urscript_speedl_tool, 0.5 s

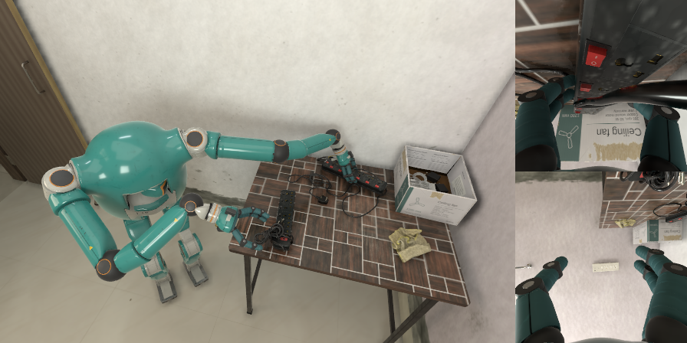R 12 752 524, 91 38 -15, 17 -1 99, 99, tips 0 -58 146, 12 57 147, -12 58 147. L 470 939 985, 56 80 -19, 39 -5 92, 66, tips 0 39 145, 12 -42 147, -12 -46 147. Camera 972, 0 68 73, 100 0 0

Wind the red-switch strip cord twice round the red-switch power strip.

speedl(in_tool([0.000, 0.000, 0.000, 0.00, 0.00, 0.00]), a=5) # right
rq_move(55) # right
set_thumb([0.000, 0.000, 0.000]) # right
set_index([0.000, 0.000, 0.000]) # right
set_middle([0.000, 0.000, 0.000]) # right
speedl(in_tool([-0.061, -0.039, -0.103, -0.04, 0.03, -0.03]), a=5) # left
rq_move(155) # left
set_thumb([0.000, -0.017, -0.007]) # left
set_index([0.000, 0.016, -0.004]) # left
set_middle([0.000, 0.014, -0.002]) # left
